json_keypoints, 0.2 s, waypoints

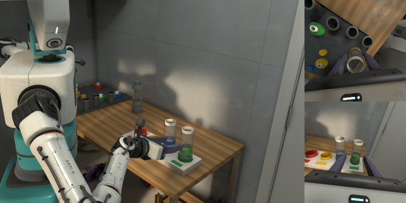R 488 -64 979, 79 53 -31, 56 -83 0, 68. L 90 599 938, 0 -1 -100, -31 -95 0, 66. Camera 187 -981 1547, 21 90 -38, 98 -22 4
{"right": {"points": [393.1, -128.0, 1015.9, 463.3, -27.8, 979.1, 512.4, -100.8, 979.3]}, "left": {"points": [89.5, 599.2, 1057.9, 76.5, 557.6, 938.1, 102.8, 639.5, 937.7]}}

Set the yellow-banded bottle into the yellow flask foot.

{"right": {"points": [393.1, -128.1, 1016.3, 463.4, -27.9, 979.4, 512.5, -100.8, 979.7]}, "left": {"points": [89.6, 598.0, 1058.3, 80.5, 570.3, 938.2, 98.5, 626.4, 938.3]}}
